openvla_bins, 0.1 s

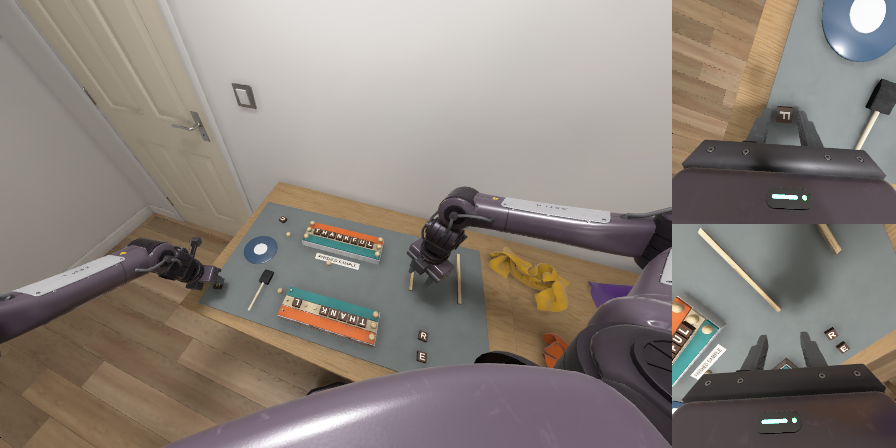R 248 156 689, 0 64 77, 55 64 -54, 47. L -411 190 786, 2 42 91, 100 5 -4, 38. Base. Head -14 50. Camera 1576, 0 -64 -77

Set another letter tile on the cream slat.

128 128 128 128 128 128 108 128 130 130 128 128 128 88 128 128 128 128 128
